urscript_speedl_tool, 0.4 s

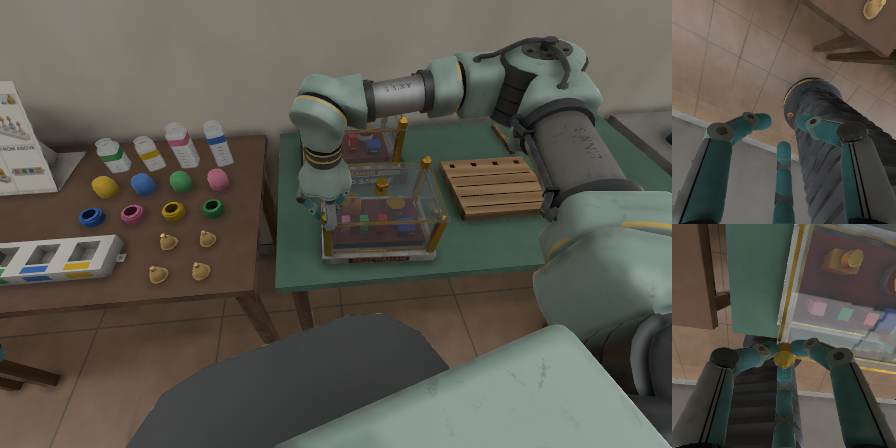R -20 463 384, 0 100 0, 96 0 -28, 19, tips 0 -17 145, 16 8 146, -16 10 146. L -418 363 65, 0 100 0, 46 0 89, 34, tips 0 25 146, 21 -13 147, -22 -13 147. Base. Camera 636, 0 79 62, 100 0 0

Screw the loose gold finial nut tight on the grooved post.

speedl(in_tool([0.001, 0.001, 0.000, -0.01, 0.00, 2.04]), a=5) # right
rq_move(247) # right
set_thumb([0.000, 0.000, 0.000]) # right
set_index([0.000, 0.000, 0.000]) # right
set_middle([0.000, 0.000, 0.000]) # right
speedl(in_tool([0.000, 0.000, 0.000, 0.00, 0.00, 0.00]), a=5) # left
rq_move(194) # left
set_thumb([0.000, 0.000, 0.000]) # left
set_index([0.000, 0.000, 0.000]) # left
set_middle([0.000, 0.000, 0.000]) # left
set_base([0.000, 0.000, 0.000])
